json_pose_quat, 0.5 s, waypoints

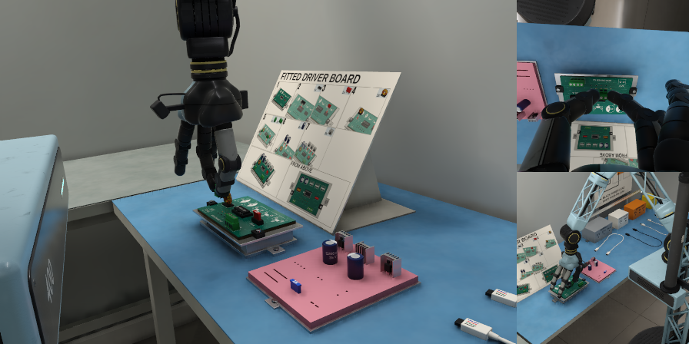R 402 410 883, -1 3 -100, -14 99 3, 11, tips 0 -17 176, 30 110 168, 0 17 178, -30 110 167. Camera 210 -304 1098, 34 90 -27, 93 -37 -7
{"arm": {"position": [0.402, 0.410, 0.883], "rotation": [0.003, 0.068, -0.998, -0.015], "gripper": 0.011, "thumb": [0.000, -0.017, 0.176], "index": [0.030, 0.110, 0.168], "middle": [0.000, 0.017, 0.178], "ring": [-0.030, 0.110, 0.167]}}

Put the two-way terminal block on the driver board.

{"arm": {"position": [0.389, 0.456, 0.855], "rotation": [0.002, 0.068, -0.997, -0.023], "gripper": 0.000, "thumb": [0.000, -0.015, 0.175], "middle": [0.000, 0.011, 0.176], "ring": [-0.030, 0.111, 0.168]}}
